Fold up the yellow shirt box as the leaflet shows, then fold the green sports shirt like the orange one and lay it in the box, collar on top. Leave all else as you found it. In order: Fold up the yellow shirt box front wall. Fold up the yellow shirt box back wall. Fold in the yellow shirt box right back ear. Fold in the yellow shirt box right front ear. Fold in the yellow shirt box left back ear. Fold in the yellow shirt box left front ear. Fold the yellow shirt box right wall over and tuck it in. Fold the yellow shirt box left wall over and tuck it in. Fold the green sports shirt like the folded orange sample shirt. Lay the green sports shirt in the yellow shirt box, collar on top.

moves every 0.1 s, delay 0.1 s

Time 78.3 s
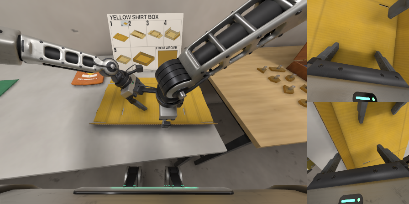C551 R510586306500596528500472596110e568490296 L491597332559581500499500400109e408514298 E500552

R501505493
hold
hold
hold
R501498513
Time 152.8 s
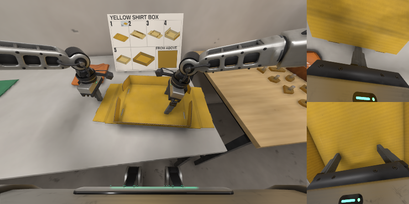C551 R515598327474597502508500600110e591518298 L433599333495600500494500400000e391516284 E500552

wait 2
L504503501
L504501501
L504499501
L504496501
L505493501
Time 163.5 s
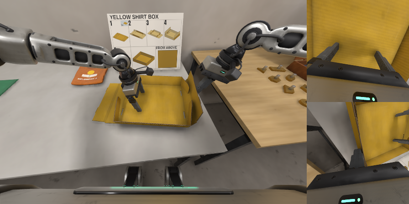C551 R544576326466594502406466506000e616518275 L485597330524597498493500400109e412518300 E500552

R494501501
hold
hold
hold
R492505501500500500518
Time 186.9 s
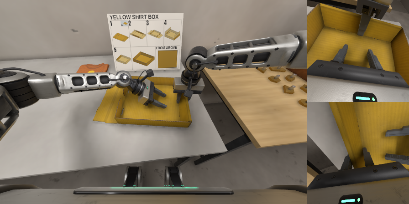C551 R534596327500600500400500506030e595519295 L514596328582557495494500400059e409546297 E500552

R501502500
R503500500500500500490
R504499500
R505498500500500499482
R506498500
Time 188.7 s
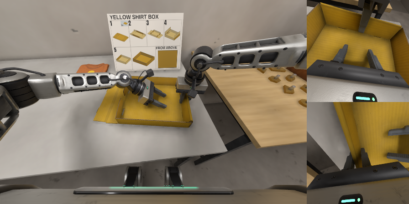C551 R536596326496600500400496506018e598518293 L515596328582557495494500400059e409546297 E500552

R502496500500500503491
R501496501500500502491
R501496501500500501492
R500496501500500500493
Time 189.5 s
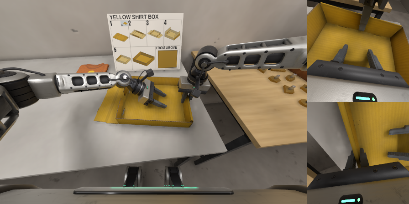C551 R537595326493600500400493506013e601519291 L515596328582557495494500400059e409546296 E500552

hold
R500497500500500498500
R500497500500500496500
R500497501500500495500
R501497501500500495500
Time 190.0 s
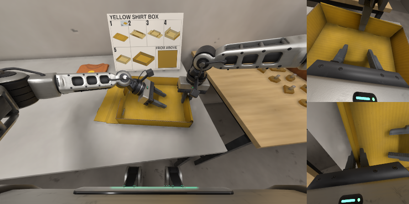C551 R537595326496600500400496506013e600519292 L515596328582557495494500400059e409546296 E500552

R501498500500500496500
R501498500500500496500
R501498500500500497495
R501498500500500498495
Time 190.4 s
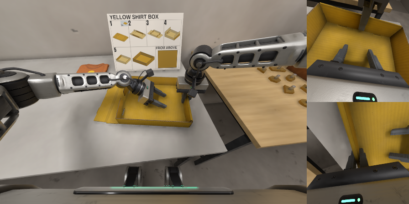C551 R538595326501600500400501506011e598518293 L515596328582557495494500400059e409546296 E500552

R500498500500500499495
R500498500500500499495
hold
hold
R500499500500500499505
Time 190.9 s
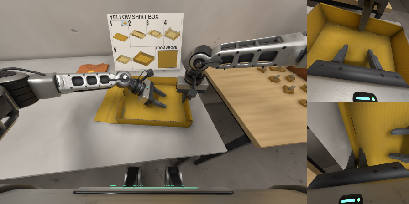C551 R538595326501600500400501506009e597518294 L514596328582557495494500400059e409546296 E500552

R500500500
R500502500
R500504500
R500506500 L499509499
R500508500 L499509499
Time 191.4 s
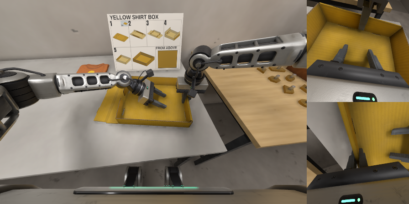C551 R538596327501600500400501506009e597518294 L515596328582557495494500400059e409546297 E500552

R500509500
R500511500500500499505
R500511500
R500512500
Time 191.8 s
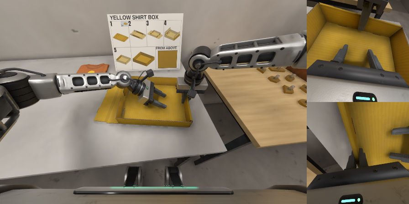C551 R538596327502600501400502506009e597518294 L515596328582557495494500400059e409546297 E500552

hold
R500511499499500500505
hold
hold
hold
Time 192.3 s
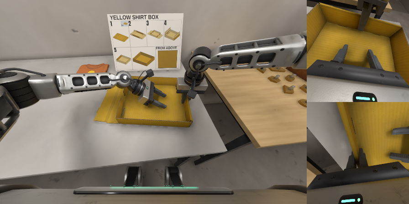C551 R538596327501600501400501506009e597518294 L515596328582557495494500400059e409546297 E500552

hold
R500509500499500500490 L495498500501502504500
R500507500500500500500 L492487500503503506495
R500505500 L490471502506504507500
R500504501 L486464502507506507493
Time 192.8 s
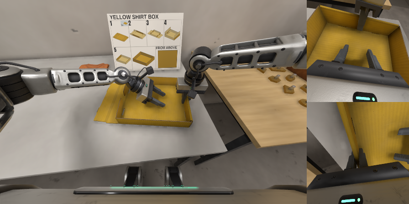C551 R538596327501600501400501506009e597518294 L512592328579561495491503400054e408542297 E500552

R500502501 L478468503509508506500
R500501501 L472475502511511505494
L469478502512512505500
L469479502512512504494
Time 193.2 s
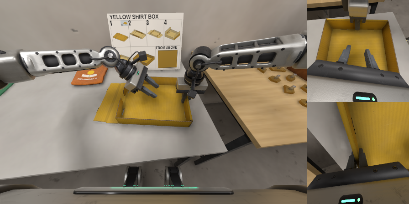C551 R538596327501600501400501506009e597518294 L502579328572569495477517404042e402531295 E500552

L469482502512512504500e482488487
L468486502512512504494e483491486
L466489503512513503500e485495486
L464493503511513503495e484499485
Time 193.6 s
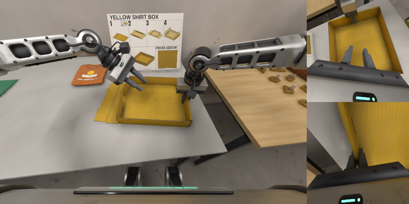C551 R538596327501600501400501506009e597518294 L488571329567574495459532415030e394527289 E500552

L463494503511513503500e485498484
L463494502511513502494
L464495502511513502500
L464495503511513503495
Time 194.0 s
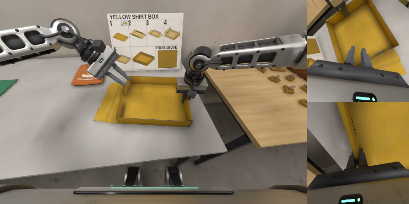C551 R538596327501600501400501506009e597518294 L471568330564577495442544431019e387526282 E500552

L464498503511514503500
L463502503511514502495
L463507503510514502500
L464512502510514501500
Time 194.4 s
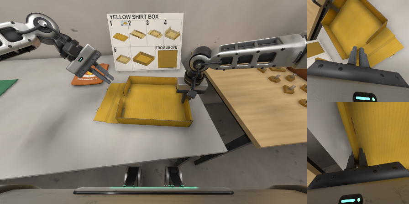C551 R538596327501600501400501506009e597518294 L455568332560580496428552453009e382527275 E500552

R501500500500500501500 L464514503510514501500
R501500500500500503500 L464514503510514501491e493502488
R500500500500500504500 L465515502511514501500e494501489
R500500500501500505500 L468518502511514500500
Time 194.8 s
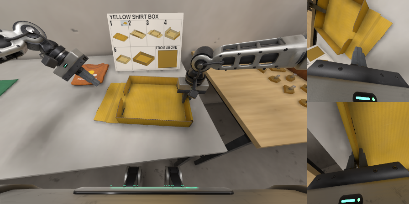C551 R538596327498600501400498506009e599519293 L439574333558581496420556478000e379529270 E500552

R500500500501500505500 L475526501509512499500
R500500500500500505500 L484531501507511498500
R500500500500500505500 L490527501506508498500
R500500500501500504500 L494519501505506499500e501514499
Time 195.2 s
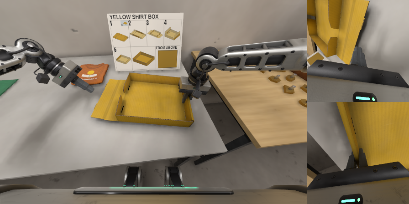C551 R538596327491600502401491506009e602520291 L429585333560580495420560499000e378532267 E500552

R500500500500500503500 L495512500503504499500e502521499
R500501500500500502500 L497507500e501515497
hold
hold
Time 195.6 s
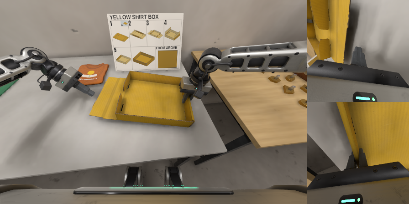C551 R538596327488599502401488506009e604521289 L428590334561579496421561505000e378539266 E500552

R500500500
L503502500500500501500
L509506499500499502500
L515508499499499503500
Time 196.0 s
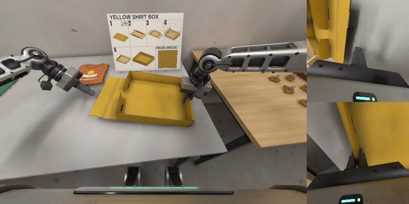C551 R538596327488599502401488506009e604521289 L429590334560580496420560505000e378539266 E500552

L518506499499499503500
L519503499
L519502498500500501500
L516502499500500501500
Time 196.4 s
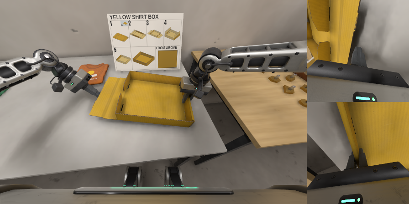C551 R538596327488599502401488506009e603521289 L437593333557582496418557504000e379540268 E500552

L508501500
hold
hold
R499498500500500501524
R500495500500500501530
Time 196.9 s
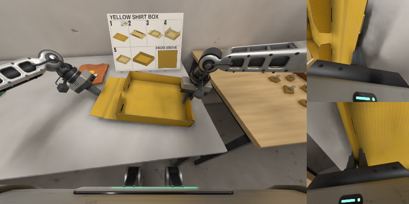C551 R538596327488599502401488506009e604521289 L439593333556583496418556504000e380540269 E500552

R501486500500503502500 L501500500
R502477499499506504516
R503467499498509506500
R502462499497511506500e511486487
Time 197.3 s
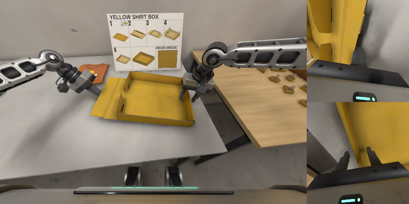C551 R539590326485599502402485510055e606519287 L440593333556582496418557504000e380540269 E500552

R495473500496512507500
R489489500495513507500
R486497501495514508500 L500500500
R485496501496515508503
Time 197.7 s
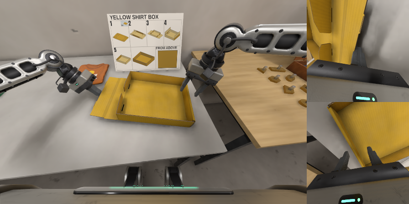C551 R537579326475597500407476529055e608516284 L440593333556582496418557504000e380540269 E500552

R485496501495515508500
R485496501495514508500
R485496501495514508500
R485496501495514508500
